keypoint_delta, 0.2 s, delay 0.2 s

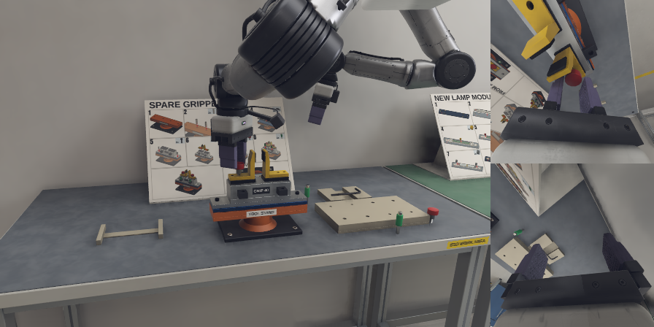R 219 183 1135, -22 97 5, 20 0 98, 94. L -27 225 790, 0 100 0, -47 0 -88, 29. Base. Camera 392, 0 28 96, 100 0 0

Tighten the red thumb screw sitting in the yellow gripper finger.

R500500500 L500500488543500499458500502 B500500500
